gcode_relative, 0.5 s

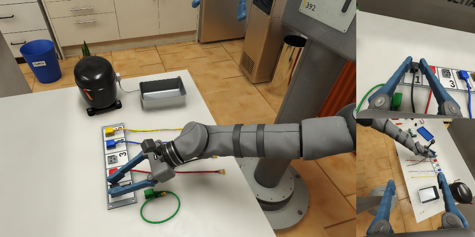R 419 -92 355, 44 52 -73, 89 -34 30, 124. L 827 109 42, 88 -17 -45, -19 -98 0, 21. Camera 828 480 623, -31 -63 -71, -90 44 1

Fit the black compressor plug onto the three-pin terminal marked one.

T2 G91 G1 X0.8 Y0.3 Z7.9 A0.2 B1.4 C0.1 S33.2
